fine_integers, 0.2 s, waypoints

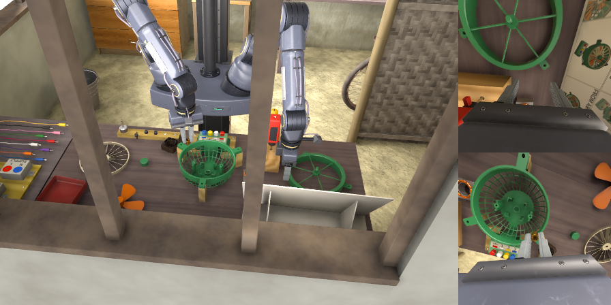R 415 -19 159, 0 -1 -100, 40 -92 0, 14. L 465 339 92, 0 0 -100, 100 0 0, 65. Base. Camera 1463 226 1085, -73 -7 -68, -10 99 1
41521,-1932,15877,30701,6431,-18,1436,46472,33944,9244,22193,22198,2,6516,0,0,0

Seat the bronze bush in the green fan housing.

42516,2065,14814,31132,4420,1,647,46481,33893,9256,22203,22289,69,6516,1,-53,-2
